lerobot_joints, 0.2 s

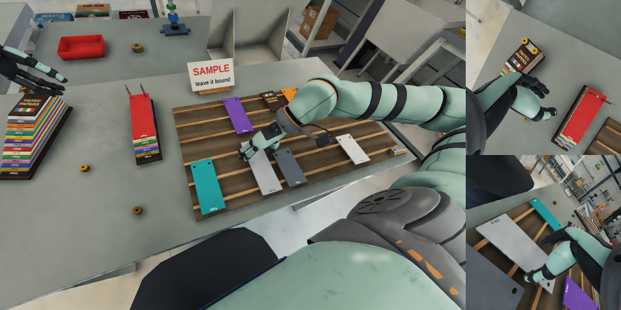R joints 23 94 -18 138 -86 59 125, 332 -227 32, 0 0 -100, 11 99 0, 67, tips 13 -1 104, 18 79 106, 3 79 106. L joints 130 51 -128 69 -57 77 -112, 621 159 148, -18 -70 -69, -33 -62 71, 30, tips 13 -18 104, 20 -60 106, 5 -61 105. Torso joints 177. Base. Head -26 49. Camera 169 -35 427, 42 -29 -86, -42 -90 9
{"right_j1.pos": 23.2, "right_j2.pos": 94.4, "right_j3.pos": -17.7, "right_j4.pos": 138.0, "right_j5.pos": -86.3, "right_j6.pos": 59.3, "right_j7.pos": 124.8, "right_grip.pos": 83, "right_thumb_x.pos": 13.1, "right_thumb_y.pos": -1.0, "right_thumb_z.pos": 104.2, "right_index_x.pos": 17.5, "right_index_y.pos": 78.5, "right_index_z.pos": 105.7, "right_middle_x.pos": 2.9, "right_middle_y.pos": 78.8, "right_middle_z.pos": 105.6, "left_j1.pos": 129.8, "left_j2.pos": 50.9, "left_j3.pos": -127.7, "left_j4.pos": 68.8, "left_j5.pos": -57.4, "left_j6.pos": 77.3, "left_j7.pos": -111.8, "left_grip.pos": 37, "left_thumb_x.pos": 12.8, "left_thumb_y.pos": -18.1, "left_thumb_z.pos": 104.3, "left_index_x.pos": 19.7, "left_index_y.pos": -60.4, "left_index_z.pos": 105.6, "left_middle_x.pos": 5.3, "left_middle_y.pos": -60.8, "left_middle_z.pos": 105.3, "t1.pos": 177.3, "forward.pos": 0.0, "left.pos": 0.0, "turn_left.pos": 0.0, "pan.pos": -25.7, "tilt.pos": 48.8}

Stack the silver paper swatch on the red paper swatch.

{"right_j1.pos": 22.9, "right_j2.pos": 93.6, "right_j3.pos": -19.1, "right_j4.pos": 137.8, "right_j5.pos": -87.8, "right_j6.pos": 58.8, "right_j7.pos": 124.8, "right_grip.pos": 83, "right_thumb_x.pos": 13.5, "right_thumb_y.pos": -1.2, "right_thumb_z.pos": 104.2, "right_index_x.pos": 17.5, "right_index_y.pos": 78.7, "right_index_z.pos": 105.7, "right_middle_x.pos": 2.9, "right_middle_y.pos": 79.0, "right_middle_z.pos": 105.6, "left_j1.pos": 129.8, "left_j2.pos": 50.9, "left_j3.pos": -127.8, "left_j4.pos": 68.9, "left_j5.pos": -57.4, "left_j6.pos": 77.3, "left_j7.pos": -111.7, "left_grip.pos": 37, "left_thumb_x.pos": 12.9, "left_thumb_y.pos": -17.2, "left_thumb_z.pos": 104.7, "left_index_x.pos": 19.6, "left_index_y.pos": -60.5, "left_index_z.pos": 105.6, "left_middle_x.pos": 5.2, "left_middle_y.pos": -60.9, "left_middle_z.pos": 105.3, "t1.pos": 177.3, "forward.pos": 0.1, "left.pos": 0.0, "turn_left.pos": 0.0, "pan.pos": -25.7, "tilt.pos": 48.8}
